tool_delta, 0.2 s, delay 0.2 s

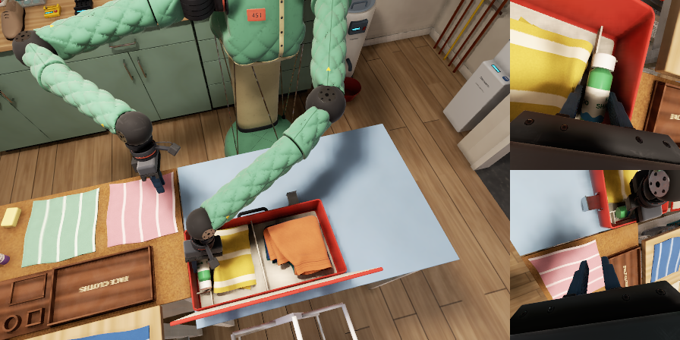R -312 792 391, 8 94 -33, 22 -34 -91, 24. L -193 966 183, -11 92 -38, -95 -20 -22, 44. Base. Camera 1836, -3 87 49, 100 3 0

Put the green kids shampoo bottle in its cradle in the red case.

R500500500 L503500490500500500503 B500500500
